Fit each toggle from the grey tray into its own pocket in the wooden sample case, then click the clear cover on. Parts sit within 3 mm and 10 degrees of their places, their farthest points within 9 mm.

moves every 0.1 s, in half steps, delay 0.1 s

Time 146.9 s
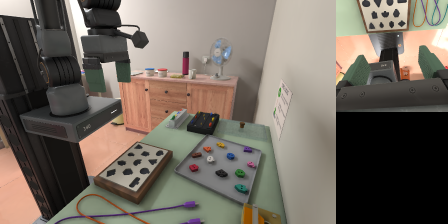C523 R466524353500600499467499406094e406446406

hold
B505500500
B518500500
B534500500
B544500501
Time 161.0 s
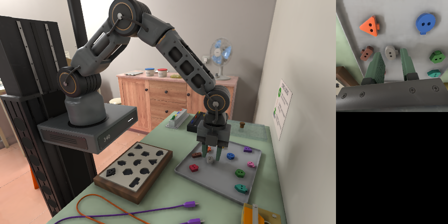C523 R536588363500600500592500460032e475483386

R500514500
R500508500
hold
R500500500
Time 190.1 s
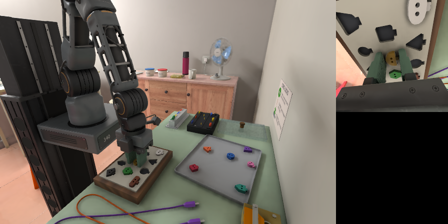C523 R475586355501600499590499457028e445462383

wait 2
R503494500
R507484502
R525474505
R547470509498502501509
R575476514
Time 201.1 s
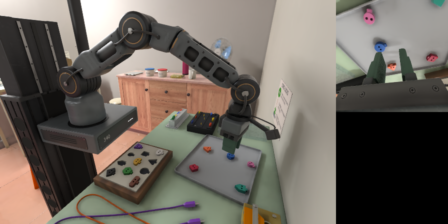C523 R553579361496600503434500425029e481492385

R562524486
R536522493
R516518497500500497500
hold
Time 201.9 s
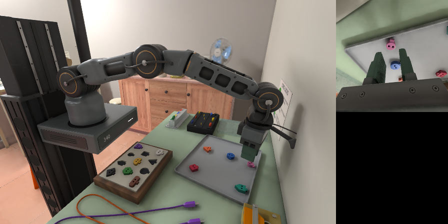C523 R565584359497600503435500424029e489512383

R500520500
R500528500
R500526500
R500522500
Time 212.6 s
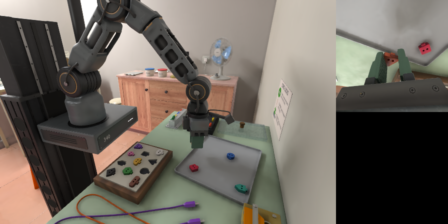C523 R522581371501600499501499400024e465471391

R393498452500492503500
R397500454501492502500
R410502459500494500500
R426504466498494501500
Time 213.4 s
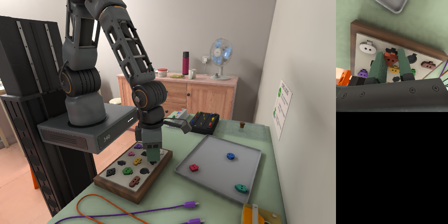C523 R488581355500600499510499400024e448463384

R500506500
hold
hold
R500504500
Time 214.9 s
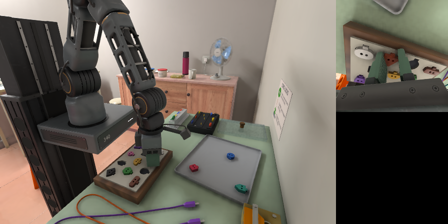C523 R488586355500600499510499400024e451465383

hold
hold
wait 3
R502492499
R504484499
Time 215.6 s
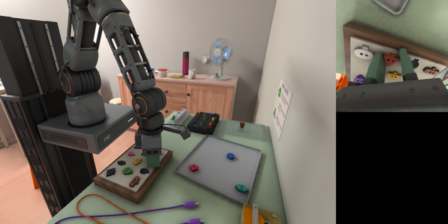C523 R488586355500600499510499400030e451465382

R518476500500496500500
R538472499500490500500
R564474498500484500500
R585484495500480500500
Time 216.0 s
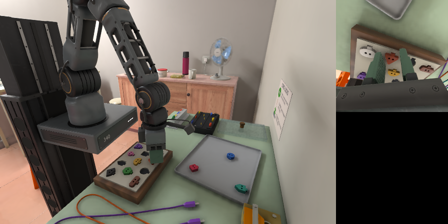C523 R492581355500600499513499401030e450464384

R598496495500476500500
R598506495500476500500
R581516496502480499500
R558524498502486499500
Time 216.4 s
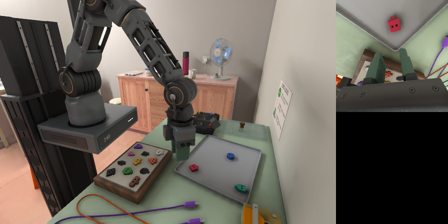C523 R512579354500600499529499404030e459470384

R533522498499492498500
R516516500499496498500
R504508499
hold
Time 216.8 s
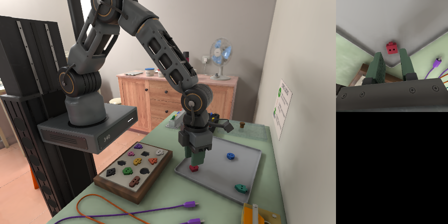C523 R520584354500600499536499407030e466475382

hold
R498500501
R498502501
R500510500
R500518500
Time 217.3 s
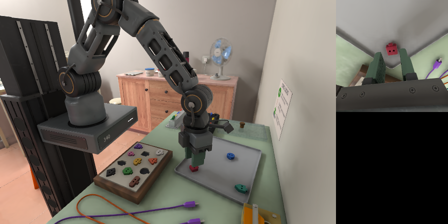C523 R520584354501600499536499407030e466475382

R500524500
R500526500
R500524500
R500516500
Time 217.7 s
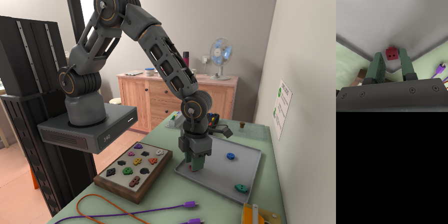C523 R520589354501600499536499407030e468478381

R500506500
hold
R500502500500500500470
hold
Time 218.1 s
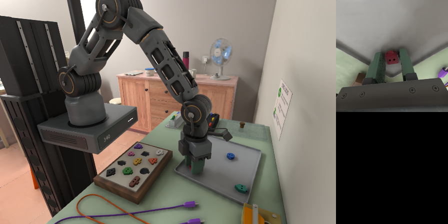C523 R520591354501600499536499407030e469479380

R500500500
hold
hold
hold
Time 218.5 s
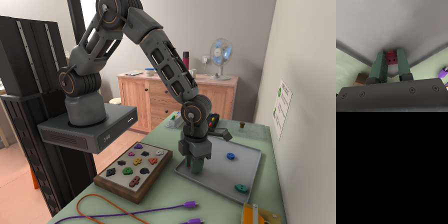C523 R520591354501600499536499407021e469479380

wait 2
R497490500500502500500
R491480502500506500500
R471466509500516500500
R448458516500530500500
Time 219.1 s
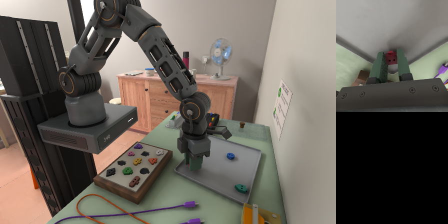C523 R519588354501600499533499406021e468478381

R420458523500546500500
R403464531501558502500
R394478533501562502500
R394492533501562502500
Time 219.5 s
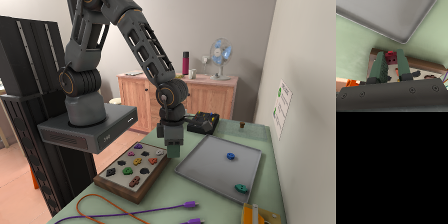C523 R501580360501600499498499400021e456466386

R404500529500556500500
R421504525500548500500
R448510516501532502500
R472514508501516502500
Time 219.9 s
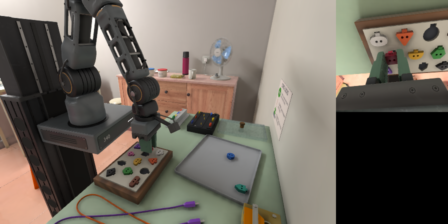C523 R482580365501600499460500408021e444460390

R491514502
R497512503
R500506500
hold
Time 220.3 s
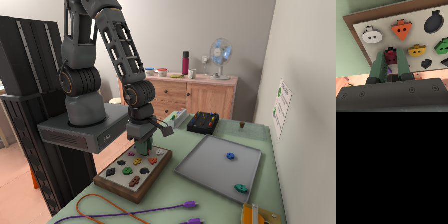C523 R480583366501600500457500410021e445460389

hold
hold
R500504500
R500508500
R500510500
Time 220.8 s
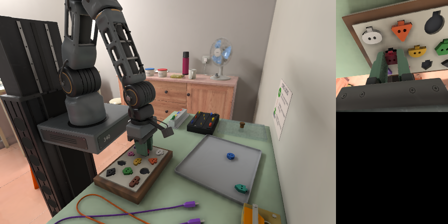C523 R480584366501600500457500410021e445460389

R500510500
R500508500
R500506500
hold
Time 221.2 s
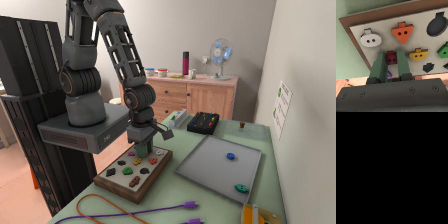C523 R480586366501600500457500410021e447461388

hold
R500500500500502500510
R500500500500502500506
R500500500500500500500
hold
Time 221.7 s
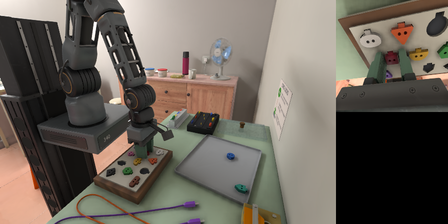C523 R480586366501600499456500410031e447461388

hold
hold
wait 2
R503492500
R507484499500504500500
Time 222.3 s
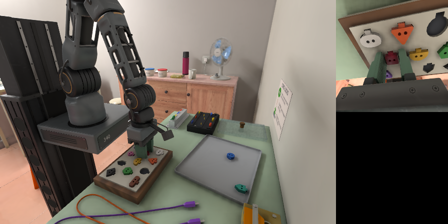C523 R480586366501600500457500410027e447461388

R524476500500516500500
R547472502500530500508
R578474502500548500500
R599482502500562500500
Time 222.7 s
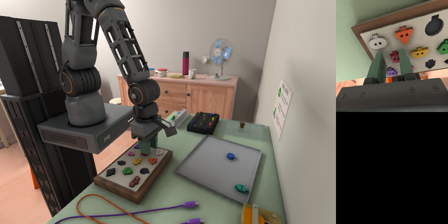C523 R485581366501600499447500415027e446460390

R610492503500570500500
R613498503500572500500
R615500502500574500500
R615500502499574498500
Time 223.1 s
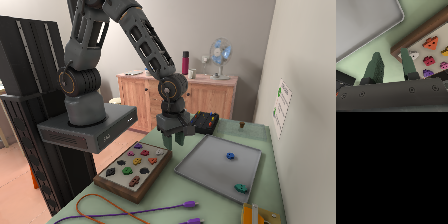C523 R508578367500600499413500450035e456466390

R615500502500574497500
R615502502500574497500
R615506502502572499500
R610510503500570500500
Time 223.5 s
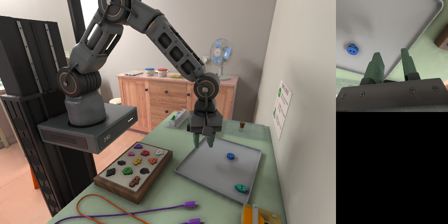C523 R532578367500600499400500503035e470476389

R592516503499560498500
R569522501499546498500
R541522499500526497500
R520518499500512497500
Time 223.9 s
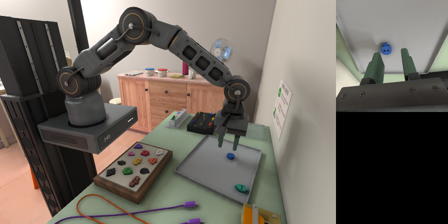C523 R552581368500600499411500545035e481490389

R507510499
hold
hold
hold
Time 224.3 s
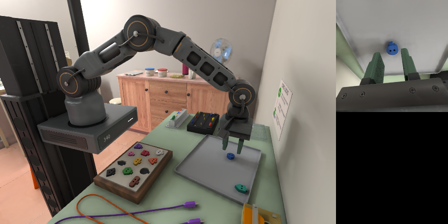C523 R555584368501600499413501549035e483493389

R499510498
R499520498
R498526501501500502500
R500526500
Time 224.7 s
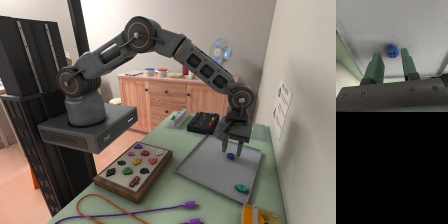C523 R554587368501600499413501549035e483494388

R500522500
R500516500
R500506500
hold
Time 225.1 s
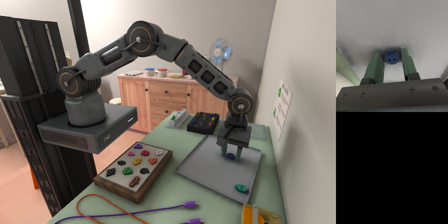C523 R554591368500600500413500549035e485497388

R500500500500500500465
hold
hold
hold
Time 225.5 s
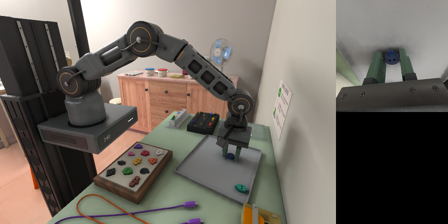C523 R554591368501600500413501549025e485497388

hold
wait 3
R497490500500498500500
R492478497500494500500
R475466492500484500500
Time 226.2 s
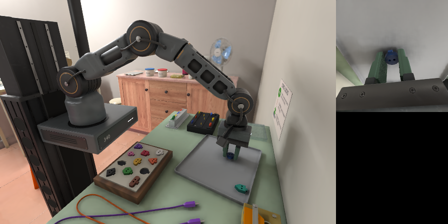C523 R554590368501600500413501548024e484497388

R453460485500470500500
R427458476500454500500
R406464470500440500500
R395478469498432501500
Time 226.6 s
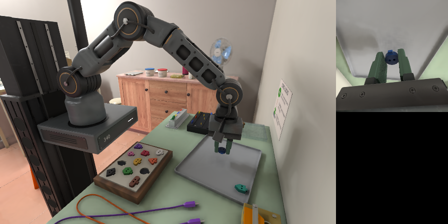C523 R542581364501600500403501524024e478486387

R391490467498430501500
R389498466500428503500
R389500466501428502500
R389500466500428500500
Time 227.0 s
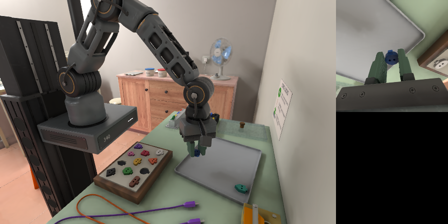C523 R519579357501600499404501472024e465473385

R391500464498428501500
R391500464498428501500
R395500466500430503500
R409502473500440503500
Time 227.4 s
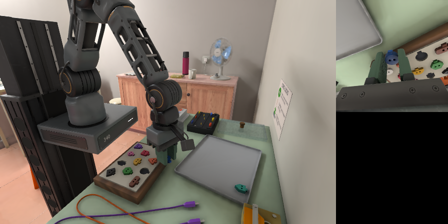C523 R496580350501600499431500428024e453466382

R428504477498452501500
R456510485500470500500
R478514493500484500500
R493516498
